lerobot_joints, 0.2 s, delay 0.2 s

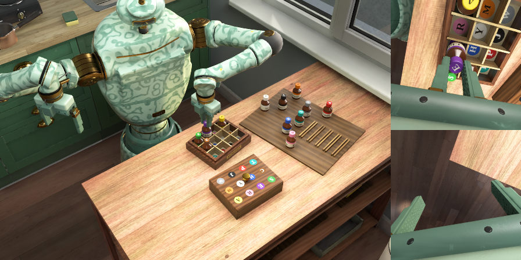R joints 164 78 -114 115 -132 160 -160, 362 -393 329, -1 1 -100, 74 67 0, 110. L joints 115 34 -101 127 125 -97 48, 390 107 119, -1 0 -100, 96 29 -1, 21. Torso joints 223. Base. Camera 1412 -433 1237, -64 31 -71, 47 88 -4
{"right_j1.pos": 164.2, "right_j2.pos": 77.7, "right_j3.pos": -113.6, "right_j4.pos": 115.1, "right_j5.pos": -131.8, "right_j6.pos": 159.6, "right_j7.pos": -160.4, "right_grip.pos": 100, "left_j1.pos": 115.2, "left_j2.pos": 33.9, "left_j3.pos": -100.8, "left_j4.pos": 127.4, "left_j5.pos": 125.3, "left_j6.pos": -97.2, "left_j7.pos": 48.3, "left_grip.pos": 19, "t1.pos": 222.6, "forward.pos": 0.0, "left.pos": 0.0, "turn_left.pos": 0.0}

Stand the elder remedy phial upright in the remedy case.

{"right_j1.pos": 164.2, "right_j2.pos": 77.7, "right_j3.pos": -113.6, "right_j4.pos": 115.1, "right_j5.pos": -131.8, "right_j6.pos": 159.6, "right_j7.pos": -160.4, "right_grip.pos": 100, "left_j1.pos": 111.0, "left_j2.pos": 33.7, "left_j3.pos": -102.5, "left_j4.pos": 127.4, "left_j5.pos": 119.2, "left_j6.pos": -95.5, "left_j7.pos": 48.4, "left_grip.pos": 11, "t1.pos": 222.6, "forward.pos": 0.1, "left.pos": 0.0, "turn_left.pos": 0.0}
